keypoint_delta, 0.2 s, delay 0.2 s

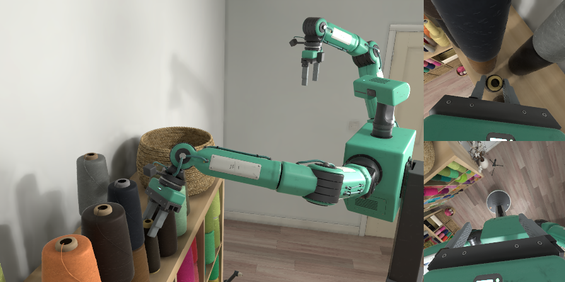R 399 289 1576, 0 100 0, 55 0 83, 110. L -162 549 882, -44 83 -33, -60 1 80, 38. Camera 2036, 0 33 94, 100 0 0

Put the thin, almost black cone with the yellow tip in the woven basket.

R500500500500500500500500500 L513457494503500496497500503
